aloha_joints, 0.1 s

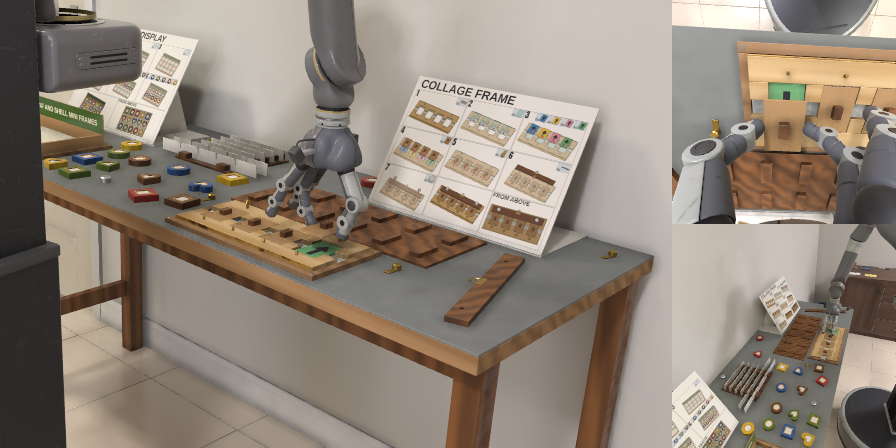R joints 44 53 11 116 -42 17 -84, 439 -249 63, 0 0 -100, 19 98 0, 51, tips 0 -39 176, 30 108 169, 0 36 178, -30 112 168. Torso joints 923. Base. Camera -802 -980 539, 82 47 -32, 51 -86 6
[0.760, 0.925, 0.197, 2.016, -0.726, 0.297, -1.463, 0.34, 0.000, -0.039, 0.176, 0.030, 0.108, 0.169, 0.000, 0.036, 0.178, -0.030, 0.112, 0.168, 0.923, 0.000, 0.000, 0.000]

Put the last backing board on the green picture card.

[0.731, 0.958, 0.156, 2.031, -0.729, 0.236, -1.424, 0.24, 0.000, -0.035, 0.175, 0.030, 0.108, 0.169, 0.000, 0.030, 0.177, -0.030, 0.116, 0.165, 0.923, 0.000, 0.000, 0.000]
